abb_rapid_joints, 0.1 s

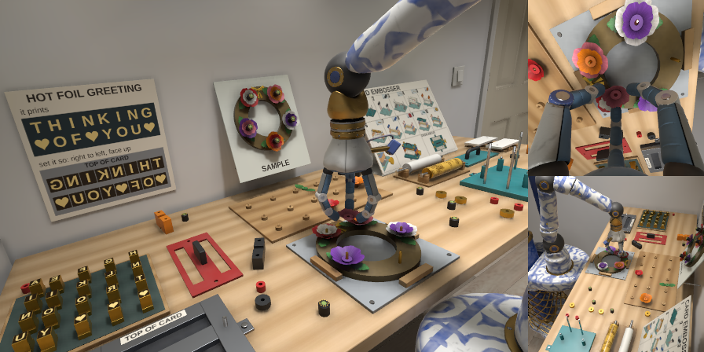R joints -30 1 -17 121 0 58 -117, 387 77 79, 0 -1 -100, -65 76 -1, 37, tips 0 -27 146, 23 13 146, -23 13 146. Torso joints 428. Base. Camera 6 460 344, 83 -45 -32, -50 -86 -9
MoveAbsJ [-30.2,1.4,-16.7,121.2,-0.4,57.6,-116.7], vmax, fine, tool0;
g_MoveTo 36.8;
Set_thumb [0.0,-26.7,146.1];
Set_index [22.9,12.8,146.5];
Set_middle [-22.7,13.2,146.3];
Set_torso [427.8];
Set_base [0.0,0.0,0.0];

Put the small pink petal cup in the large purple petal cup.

MoveAbsJ [-33.8,-0.6,-12.7,122.8,-0.4,57.7,-113.4], vmax, fine, tool0;
g_MoveTo 33.9;
Set_thumb [0.0,-26.0,145.6];
Set_index [20.7,12.0,145.4];
Set_middle [-21.5,12.8,146.0];
Set_base [-0.1,0.0,0.0];
